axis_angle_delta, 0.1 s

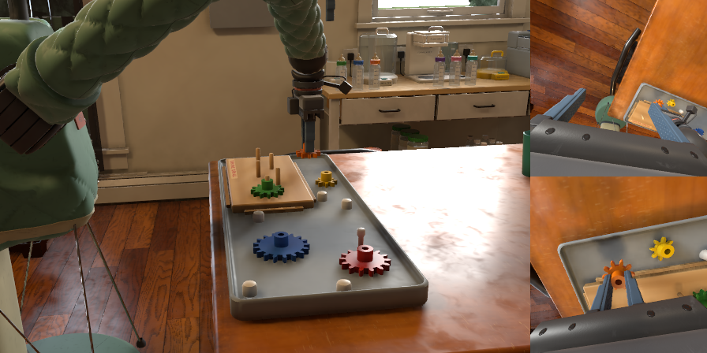R 660 -161 89, 0 0 -100, -11 -99 0, 21. L 786 89 367, 0 0 -100, 0 -100 0, 110. Camera 254 -1308 420, 24 92 -32, 96 -26 -3

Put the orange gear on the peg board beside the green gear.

right position: -3.5 -3.9 1.9; rotation: -0.22 0.08 -0.97 2.0; gripper: 0.0
left position: 0.0 -0.1 0.0; rotation: 0.96 0.26 0.04 0.1
